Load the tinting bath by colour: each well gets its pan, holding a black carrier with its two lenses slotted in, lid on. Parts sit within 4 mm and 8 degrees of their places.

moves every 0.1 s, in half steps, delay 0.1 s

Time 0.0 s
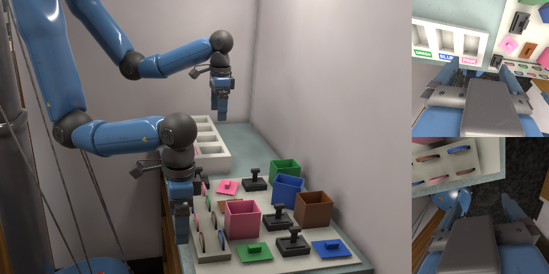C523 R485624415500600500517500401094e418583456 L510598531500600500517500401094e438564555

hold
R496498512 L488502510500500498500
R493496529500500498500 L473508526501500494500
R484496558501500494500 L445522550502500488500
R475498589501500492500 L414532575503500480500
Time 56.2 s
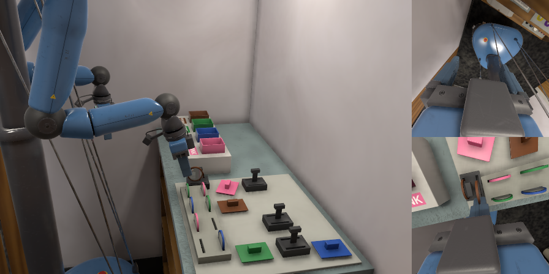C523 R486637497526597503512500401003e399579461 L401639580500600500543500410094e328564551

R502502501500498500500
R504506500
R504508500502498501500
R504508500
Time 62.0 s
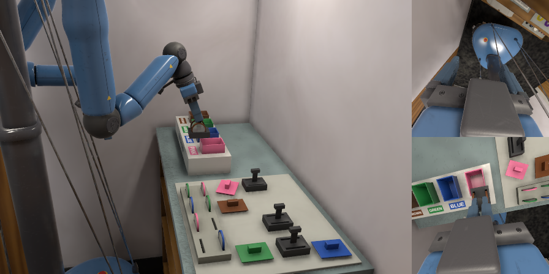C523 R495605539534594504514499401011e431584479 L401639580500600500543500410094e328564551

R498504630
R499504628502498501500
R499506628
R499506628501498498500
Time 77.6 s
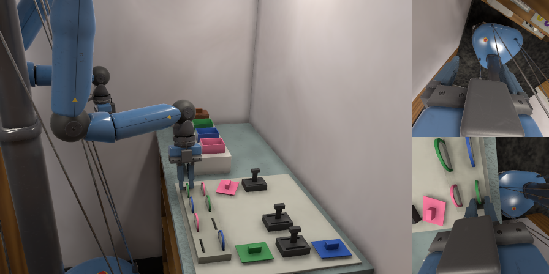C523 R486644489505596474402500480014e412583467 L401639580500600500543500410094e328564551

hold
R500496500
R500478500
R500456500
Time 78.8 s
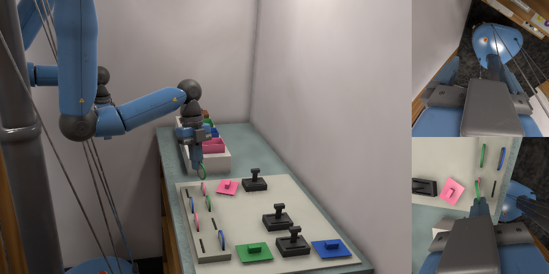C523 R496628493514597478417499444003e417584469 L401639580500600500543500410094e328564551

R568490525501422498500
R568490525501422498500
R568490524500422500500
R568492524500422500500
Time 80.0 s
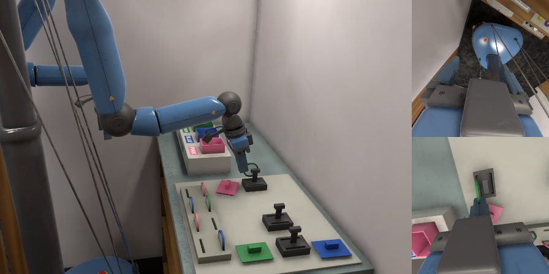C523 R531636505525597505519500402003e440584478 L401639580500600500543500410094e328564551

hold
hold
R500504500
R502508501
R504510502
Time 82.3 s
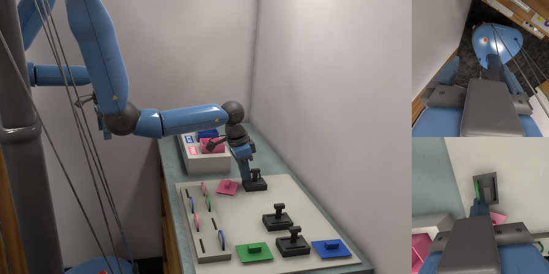C523 R534643505525597505520500402007e442583479 L401639580500600500543500410094e328564551

hold
R498494499
R492480498
R486468498
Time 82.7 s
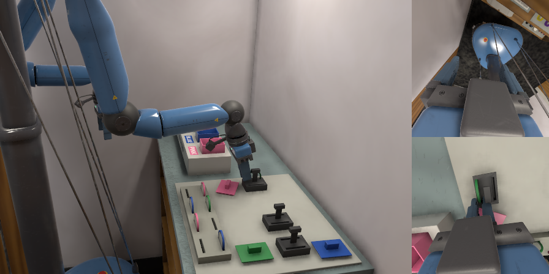C523 R533642505525597505520500402013e442583479 L401639580500600500543500410094e328564551

R487472498
R491482496500504500507
R489492490500514500500
R481498480500528500500
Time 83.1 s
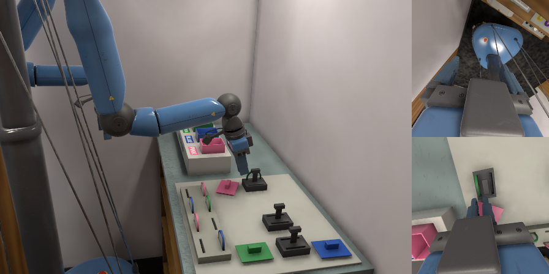C523 R531637504526597505517500401013e440584478 L401639580500600500543500410094e328564551

R468498465500550500500
R454496452500568500500
R447496444500578500500
R444496440499584502500
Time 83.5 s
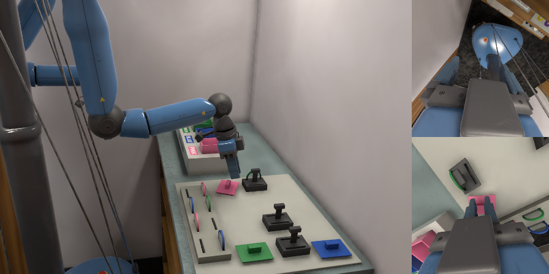C523 R523637496525597494476500403020e433584476 L401639580500600500543500410094e328564551

R444496440499584502500
R446498441498584499500
R446498441498584499500
R447496444499580502500
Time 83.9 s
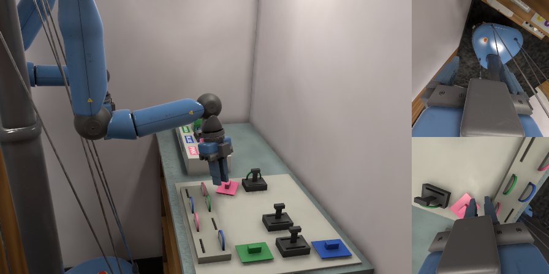C523 R510636483516597480422500437020e425585474 L401639580500600500543500410094e328564551

R455496454499568502500
R465498466500552500500
R481506480500530500500
R493510492
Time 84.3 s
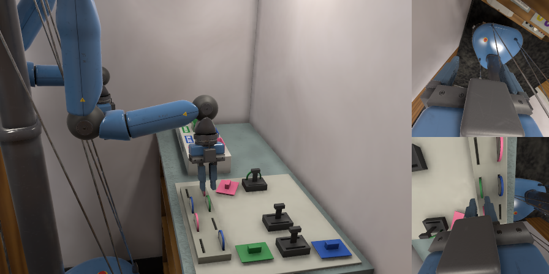C523 R502635473505597475402500479020e420584473 L401639580500600500543500410094e328564551

R499506497499502502500
R500502500
R502500501500500500500
hold
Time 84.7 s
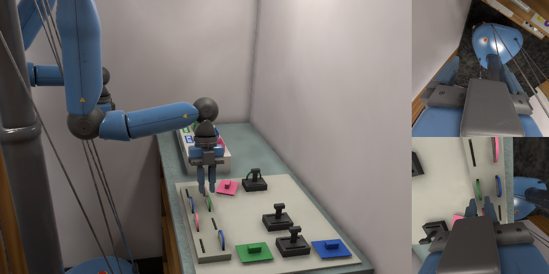C523 R501637473504597474402499481020e420584473 L401639580500600500543500410094e328564551

R500502500
R500512500
R499522502
R499526502
R500524500
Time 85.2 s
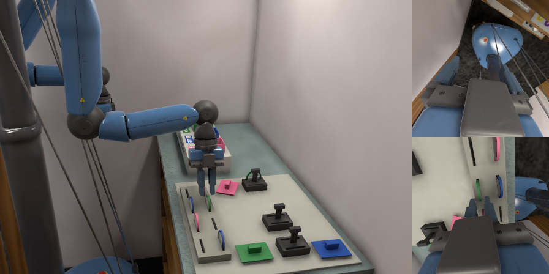C523 R501639473504597475402499481020e420584473 L401639580500600500543500410094e328564551

R500518500
R500510500501498498480
R500504500
R498502499500500500500
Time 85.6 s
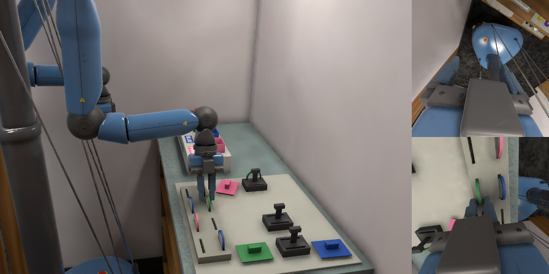C523 R501643473505597475402500480020e420584473 L401639580500600500543500410094e328564551

R500500500
hold
hold
hold
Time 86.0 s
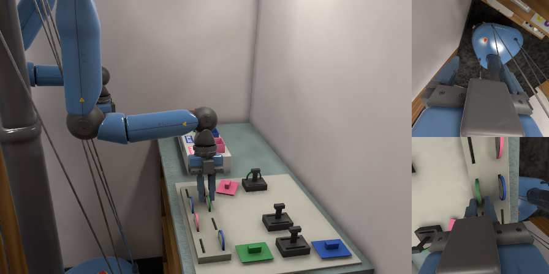C523 R501644473505597475402500480020e420584473 L401639580500600500543500410094e328564551

hold
hold
hold
R500496500
R500480500
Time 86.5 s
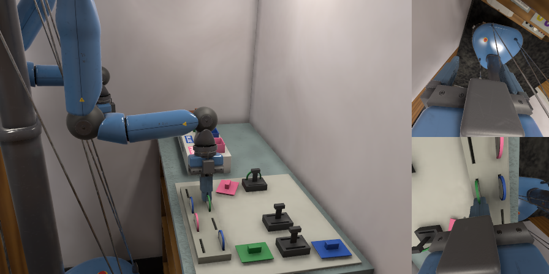C523 R501644473505597475402500480003e420584473 L401639580500600500543500410094e328564551

R500466500
R500470500
R502482501500498500500
R508492506500488500500
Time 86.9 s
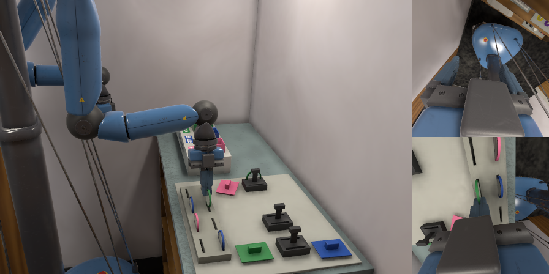C523 R501638473505597475402500480003e420584473 L401639580500600500543500410094e328564551

R520496514500472500500
R535496525500450500500
R547496536500432500500
R554496541500422500500
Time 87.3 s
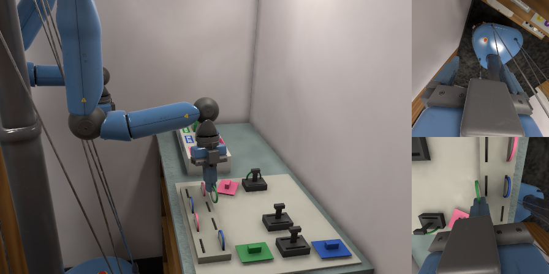C523 R506637476510597476409500459003e421584474 L401639580500600500543500410094e328564551

R556496544500418500500
R557494543501416498500
R557496543501416498500
R557496543500416500500
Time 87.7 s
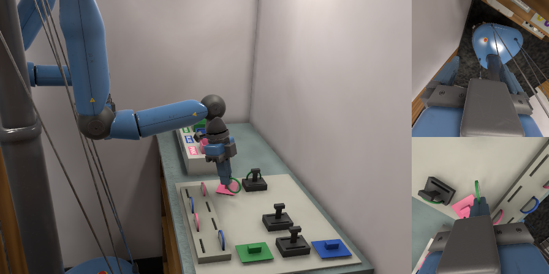C523 R518636486522597486449500414003e427585475 L401639580500600500543500410094e328564551

R554494541500420500500
R545494535500432500500
R534498525500448500500
R522504515500472500500
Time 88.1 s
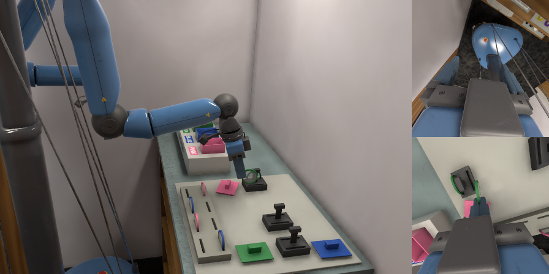C523 R529635494526597501505500400003e436584477 L401639580500600500543500410094e328564551

R511508505501490498500
R502504501501496498500
R498502499
hold
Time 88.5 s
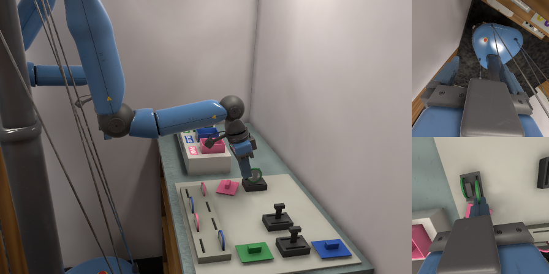C523 R533636496526596505519500402003e439584477 L401639580500600500543500410094e328564551

hold
hold
R502504501499500502500
R502506501
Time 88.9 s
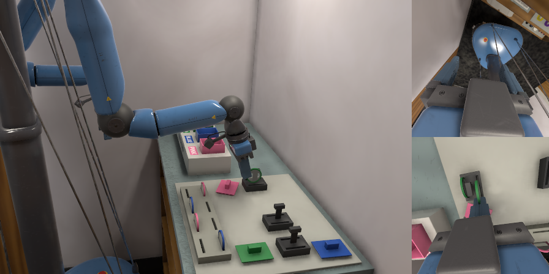C523 R533637496526596505519500402003e439584477 L401639580500600500543500410094e328564551

R504508502
R504510500502502501500
R504510500
R504510500500500500500
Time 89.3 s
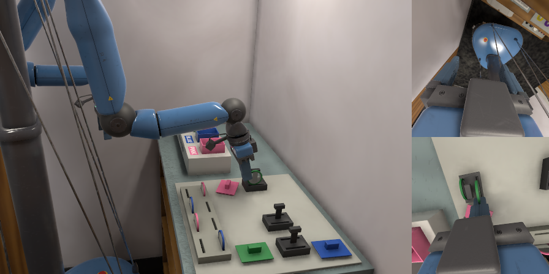C523 R533639496525597505519500402003e440584477 L401639580500600500543500410094e328564551

R504510502
R504508502
R504508502
R504510500
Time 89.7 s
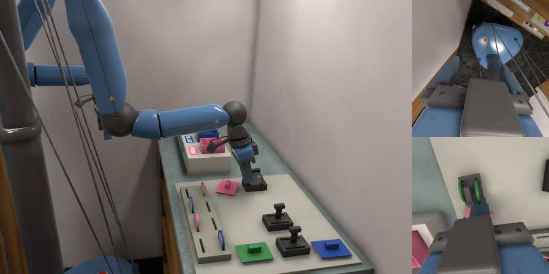C523 R534641497525597505519500402003e441584478 L401639580500600500543500410094e328564551

R504510500
R504508500
R502506501
hold
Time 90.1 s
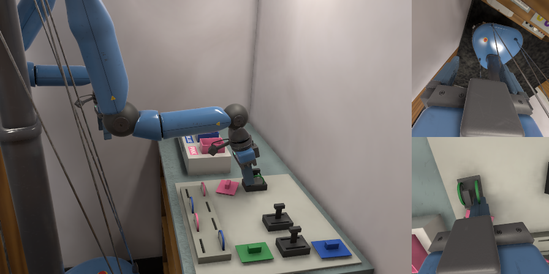C523 R535643497525597505519500402003e442583478 L401639580500600500543500410094e328564551

hold
R500500500500500500510
hold
R500500500
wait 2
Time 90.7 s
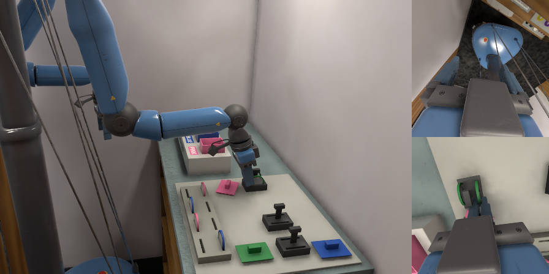C523 R535643497525597505519500402013e442583478 L401639580500600500543500410094e328564551

hold
R498496499
R492480498
R486462498
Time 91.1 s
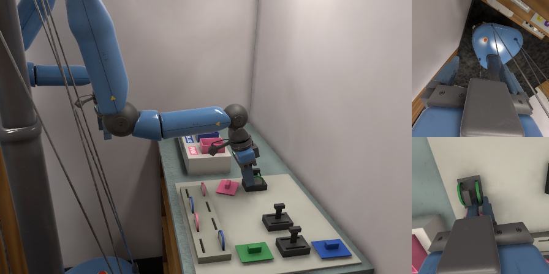C523 R535642497525597505519500402013e442583478 L401639580500600500543500410094e328564551

R487448500501500498500
R493444506500500496513
R513460515501500494500
R534480523502500492500
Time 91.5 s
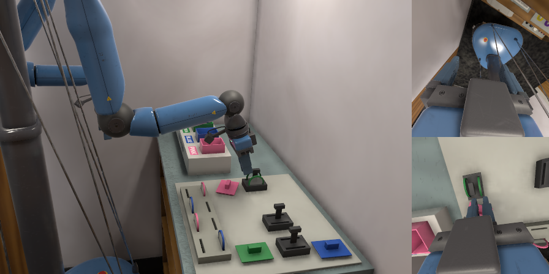C523 R533632497527596505519500402013e439584477 L401639580500600500543500410094e328564551

R538488522502500490500
R531488519502500492500
R516496512
R505504504501500498500
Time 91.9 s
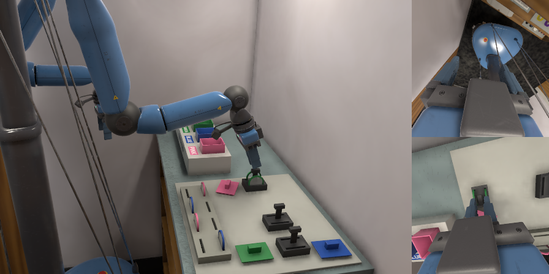C523 R540629502533594506519500402025e443583479 L401639580500600500543500410094e328564551

R500506500
hold
hold
hold
hold
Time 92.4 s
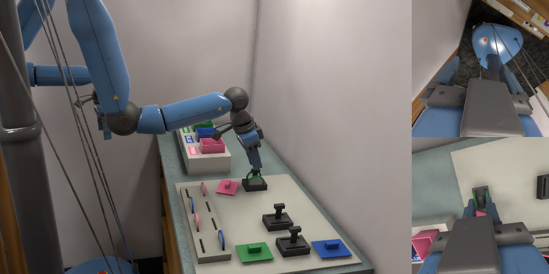C523 R540630502533594507519500402026e444583479 L401639580500600500543500410094e328564551

hold
hold
R500508500
R500518500498500499500
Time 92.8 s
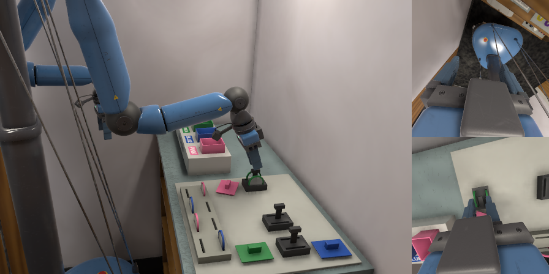C523 R540630502533594507519500402026e444583479 L401639580500600500543500410094e328564551

R500520500
R500520500
R500514500
R500508500500498500474
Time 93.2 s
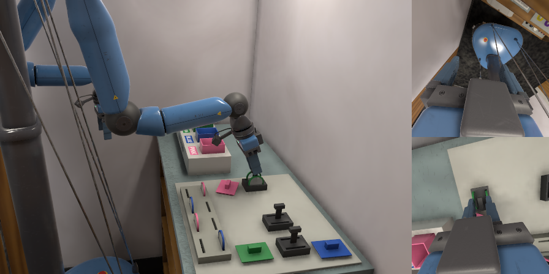C523 R540635502534594506519499402026e443583479 L401639580500600500543500410094e328564551

hold
hold
hold
hold
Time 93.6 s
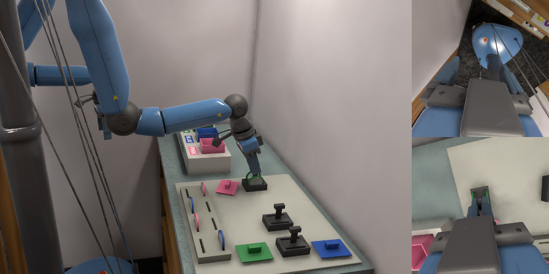C523 R541635502534594506520499402011e443583479 L401639580500600500543500410094e328564551

hold
R500496500
R500478500
R498456504
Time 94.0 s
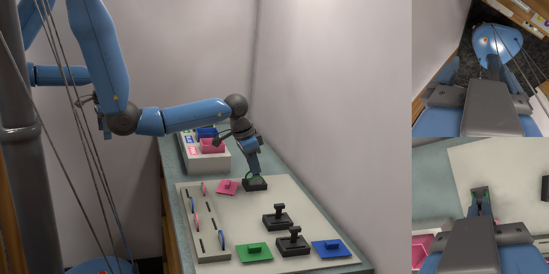C523 R540635502533594506520499402011e443583479 L401639580500600500543500410094e328564551

R491428518
R481408535
R466408566500502500500
R455420594
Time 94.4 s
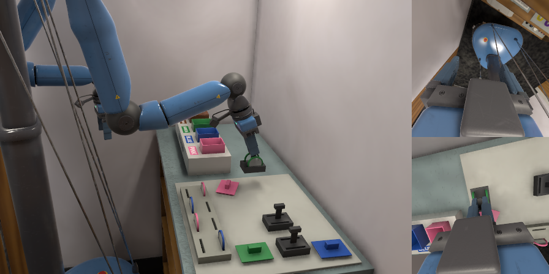C523 R538618508534594506519499402011e444583480 L401639580500600500543500410094e328564551

R448450610
R443478615502500501500
R442492617
R443496615
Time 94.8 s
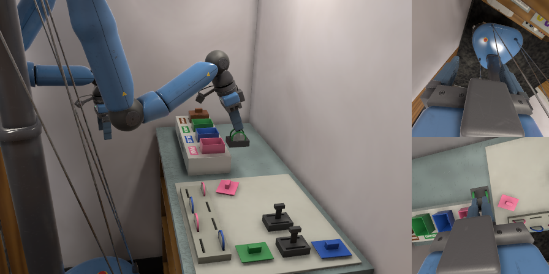C523 R526609532534594506518499402011e444583485 L401639580500600500543500410094e328564551

R443498615
R443498615
R443498615
R443496615
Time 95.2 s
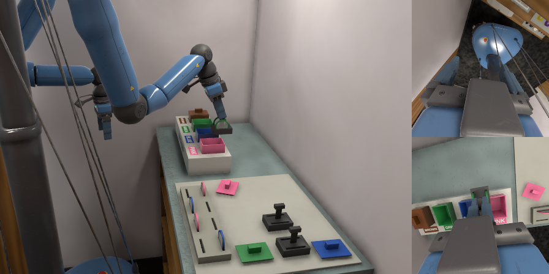C523 R514608557534594506518500402011e445581494 L401639580500600500543500410094e328564551

R443496615
R445496611502500501500
R454496593
R466498572
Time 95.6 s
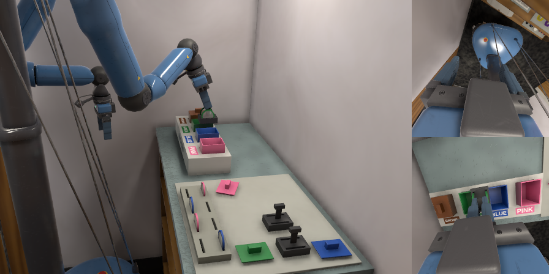C523 R501608582534594506518500402011e446576508 L401639580500600500543500410094e328564551

R480504542
R493508514
R499506502500500500500
hold
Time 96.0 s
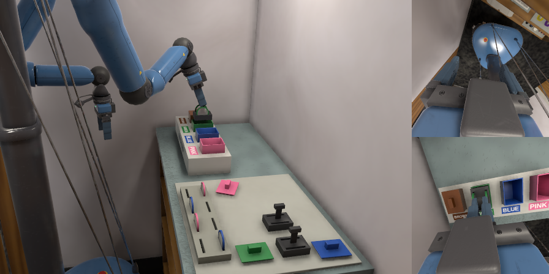C523 R498609590534594506518500402011e446573515 L401639580500600500543500410094e328564551

hold
hold
R500504500
R501510498
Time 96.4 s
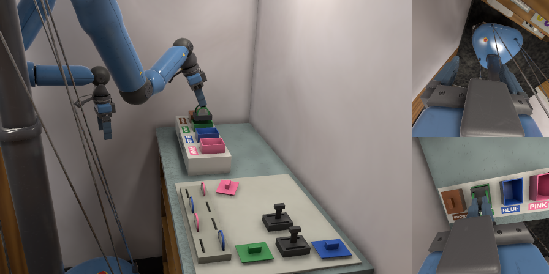C523 R498609590534594506518500402011e446573515 L401639580500600500543500410094e328564551

R501518498
R501526498
R500540500
R500552500
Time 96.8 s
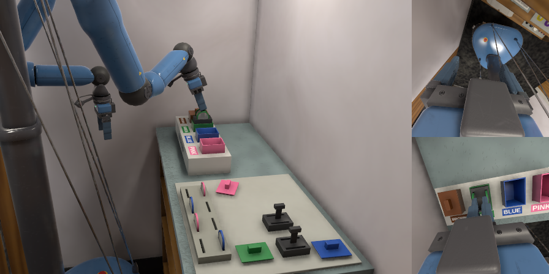C523 R498614589534594506518500402011e446574514 L401639580500600500543500410094e328564551

R500558500
R498556499502500501500
R498546499
R500534500
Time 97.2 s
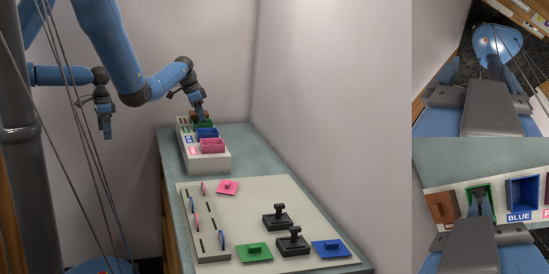C523 R498627589533594506518500402011e445574513 L401639580500600500543500410094e328564551

R500520500
R500510500500500500510
R498504499500500500509
hold
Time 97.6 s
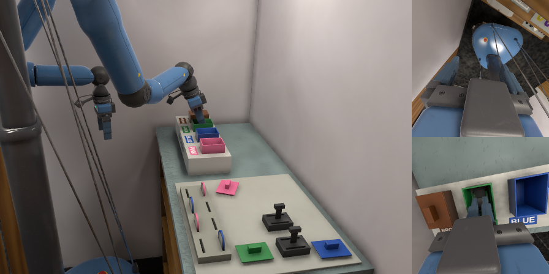C523 R498631589533594506518500402011e445575513 L401639580500600500543500410094e328564551

hold
hold
hold
R500496500
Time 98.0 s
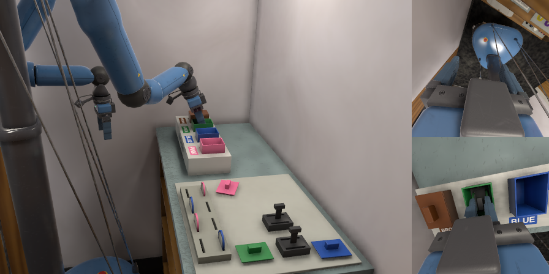C523 R498631589533594506518500402021e445575513 L401639580500600500543500410094e328564551

R500478500
R500460500
R500458500
R501466498500500500510
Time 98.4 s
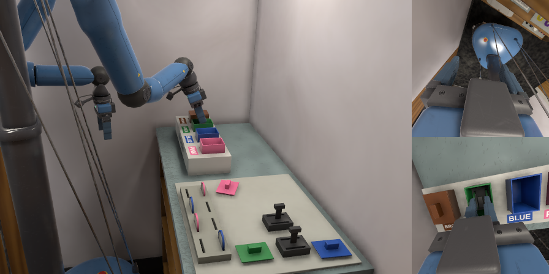C523 R498625589533594507518501402020e445575513 L401639580500600500543500410094e328564551

R504482482
R508494460
R515500427
R520500397
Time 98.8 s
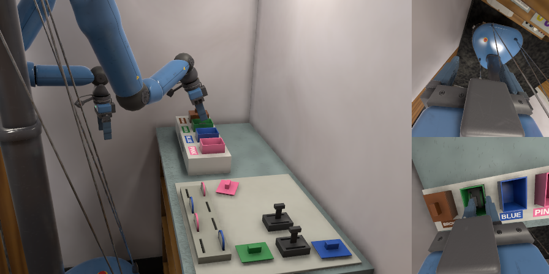C523 R499622583533594507518501402030e445576510 L401639580500600500543500410094e328564551

R524500381
R524500374
R525500372498500499500
R526500375
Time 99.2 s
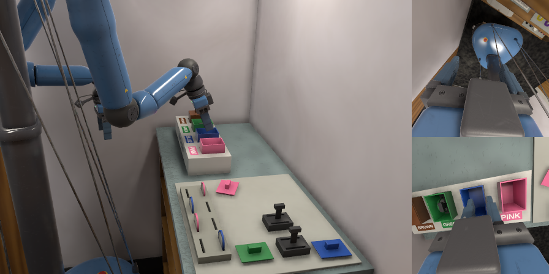C523 R504622557533594507518501402030e439582492 L401639580500600500543500410094e328564551

R525500377
R526500375
R524500374
R524500374
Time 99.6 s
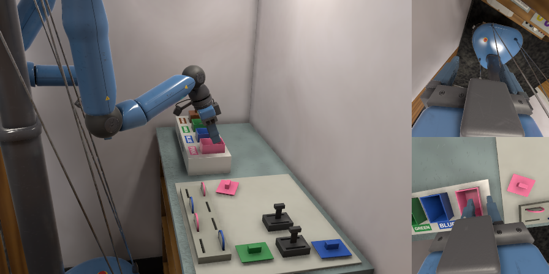C523 R510622529533594507518501402030e431585477 L401639580500600500543500410094e328564551

R526500375
R527500373
R527500373
R526500375498500499500
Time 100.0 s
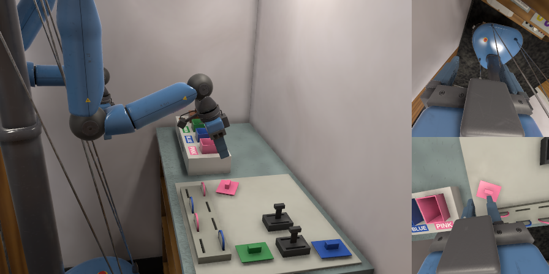C523 R515622501533594507518501402030e422584473 L401639580500600500543500410094e328564551

R526500375
R527500373
R528500372
R530502372
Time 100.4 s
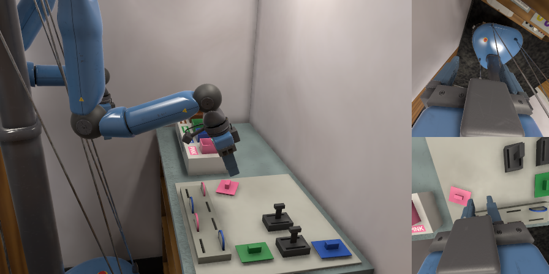C523 R520621473534594507519501402030e422584475 L401639580500600500543500410094e328564551

R529506374
R528514372
R528532372
R526552375
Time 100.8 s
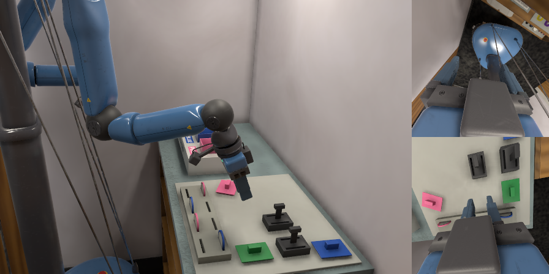C523 R526624446534594507519501402030e433584473 L401639580500600500543500410094e328564551

R522564393
R517566417
R512550452498500499500
R507530481
